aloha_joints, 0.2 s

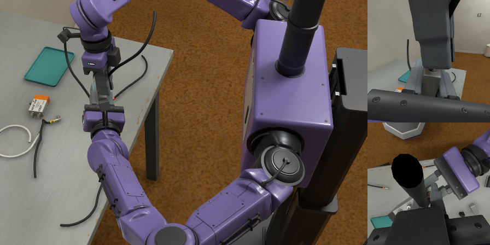R joints 116 13 86 76 -20 -115 -71, 480 31 1153, -9 12 -99, 11 99 11, 11. L joints 103 54 64 117 60 -24 25, 504 3 1109, 30 -95 -1, -92 -29 -26, 24. Torso joints 765. Camera 231 833 2049, 4 -63 -78, -99 -11 4
[1.797, 0.943, 1.115, 2.034, 1.054, -0.412, 0.429, 0.26, 2.016, 0.220, 1.504, 1.330, -0.356, -2.002, -1.238, 0.12, 0.765]

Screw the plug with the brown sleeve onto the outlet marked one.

[1.786, 0.949, 1.126, 2.038, 1.063, -0.410, 0.414, 0.00, 2.019, 0.220, 1.502, 1.328, -0.354, -2.002, -1.231, 0.28, 0.765]
